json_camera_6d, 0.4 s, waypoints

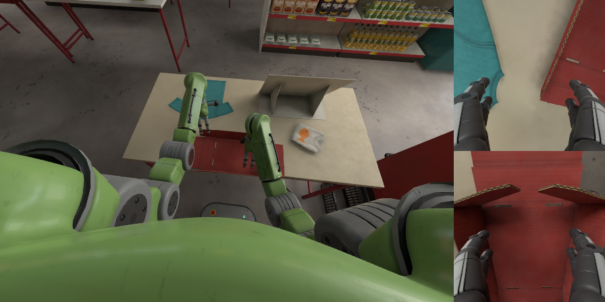R 114 8 789, 0 43 91, -11 90 -42, 126, tips 19 -74 146, 18 74 147, -18 74 146, -18 -74 146. L -129 -165 838, -1 43 90, 16 89 -43, 126, tips 18 74 146, 18 -74 146, -18 -74 147, -18 74 147. Base. Camera 779, 0 -42 -91
{"right": {"position": [0.114, 0.008, 0.789], "rotation": [0.994, 0.095, -0.048, -0.107, 0.900, -0.422], "gripper": 0.126, "thumb": [0.019, -0.074, 0.146], "index": [0.018, 0.074, 0.147], "middle": [-0.018, 0.074, 0.146], "ring": [-0.018, -0.074, 0.146]}, "left": {"position": [-0.129, -0.165, 0.838], "rotation": [0.988, -0.138, 0.074, 0.157, 0.891, -0.425], "gripper": 0.126, "thumb": [0.018, 0.074, 0.146], "index": [0.018, -0.074, 0.146], "middle": [-0.018, -0.074, 0.147], "ring": [-0.018, 0.074, 0.147]}, "base": [0.000, 0.000, 0.000]}

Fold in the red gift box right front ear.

{"right": {"position": [0.113, 0.023, 0.819], "rotation": [0.994, 0.097, -0.045, -0.107, 0.901, -0.421], "gripper": 0.126, "thumb": [0.019, -0.074, 0.146], "index": [0.018, 0.074, 0.146], "middle": [-0.018, 0.073, 0.147], "ring": [-0.018, -0.074, 0.146]}, "left": {"position": [-0.137, -0.195, 0.863], "rotation": [0.999, 0.034, -0.007, -0.034, 0.904, -0.425], "gripper": 0.126, "thumb": [0.018, 0.074, 0.146], "index": [0.018, -0.073, 0.147], "middle": [-0.018, -0.073, 0.147], "ring": [-0.018, 0.073, 0.147]}, "base": [0.000, 0.000, 0.000]}
